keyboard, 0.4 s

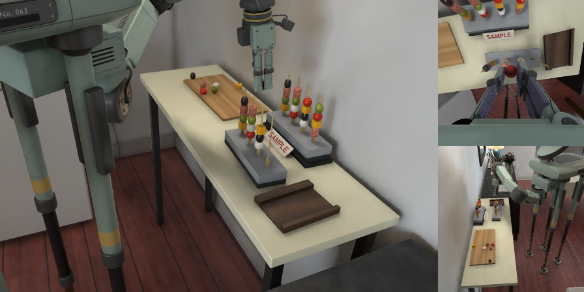R 116 365 903, 14 99 4, 25 1 -97, 23. Base. Camera 598, 2 53 85, 100 -4 0

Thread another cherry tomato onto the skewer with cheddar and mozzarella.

> a2 r6 s25 q4 x1
